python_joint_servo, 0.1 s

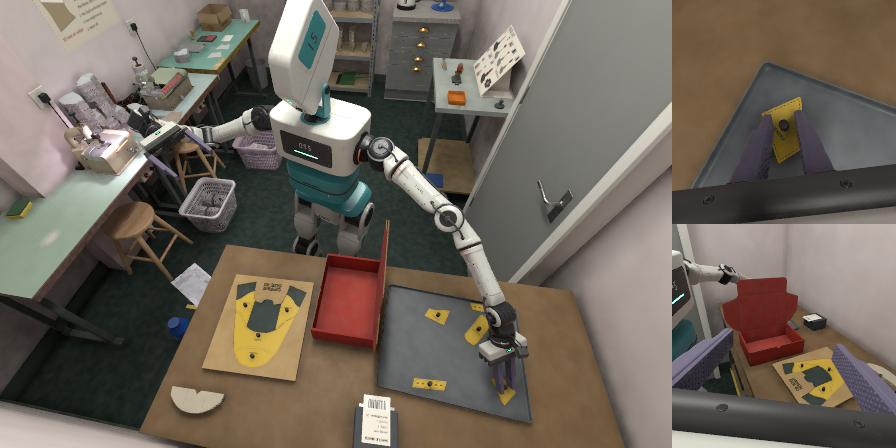R joints 28 60 15 99 -44 94 -39, 392 -278 428, 14 96 -23, 98 -16 -10, 128. L joints 67 68 -111 25 -51 29 -4, 440 858 30, 40 44 -80, 74 -67 0, 28. Torso joints 383. Base. Camera 843 507 1078, -54 -31 -79, -48 88 -2
right.servo_j([0.488, 1.040, 0.258, 1.725, -0.772, 1.633, -0.674])
right.gripper.move(0.128)
left.servo_j([1.178, 1.195, -1.936, 0.444, -0.896, 0.511, -0.061])
left.gripper.move(0.028)
torso.move(0.383)
base.move(0.000, 0.000, 0.000)

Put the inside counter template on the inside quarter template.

left.servo_j([1.164, 1.187, -1.928, 0.429, -0.885, 0.510, -0.072])
